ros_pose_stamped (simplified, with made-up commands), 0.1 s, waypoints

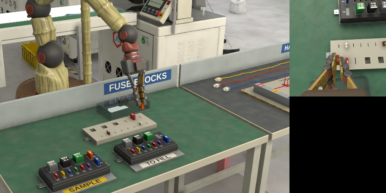R 495 287 94, 33 9 -94, 23 -97 -1, 7. Base. Camera 2072 -308 848, -85 33 -40, 35 93 2
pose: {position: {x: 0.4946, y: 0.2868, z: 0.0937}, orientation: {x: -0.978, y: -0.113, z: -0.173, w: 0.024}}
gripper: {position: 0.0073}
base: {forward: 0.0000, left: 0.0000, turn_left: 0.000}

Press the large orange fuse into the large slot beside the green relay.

pose: {position: {x: 0.5708, y: 0.2866, z: 0.1131}, orientation: {x: -0.978, y: -0.113, z: -0.172, w: 0.022}}
gripper: {position: 0.0000}
base: {forward: -0.0001, left: 0.0003, turn_left: 0.001}
